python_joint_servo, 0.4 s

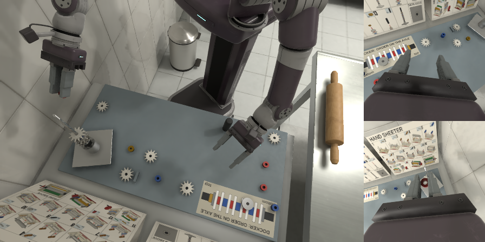R joints -23 53 -6 84 69 5 106, 661 83 365, 64 36 -68, 49 -87 0, 22. L joints 64 11 96 50 96 42 30, 361 470 175, 75 2 -66, 2 -100 0, 67. Torso joints 823. Base. Camera 593 533 849, -26 -33 -91, -80 61 1
right.servo_j([-0.394, 0.920, -0.109, 1.470, 1.206, 0.092, 1.858])
right.gripper.move(0.022)
left.servo_j([1.126, 0.193, 1.682, 0.880, 1.673, 0.740, 0.518])
left.gripper.move(0.067)
torso.move(0.823)
base.move(0.000, 0.000, 0.000)

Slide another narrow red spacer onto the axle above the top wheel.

right.servo_j([-0.398, 1.061, -0.216, 1.349, 0.550, 0.130, 2.528])
right.gripper.move(0.019)
left.servo_j([1.411, 0.330, 1.481, 1.153, 1.787, 0.789, 0.222])
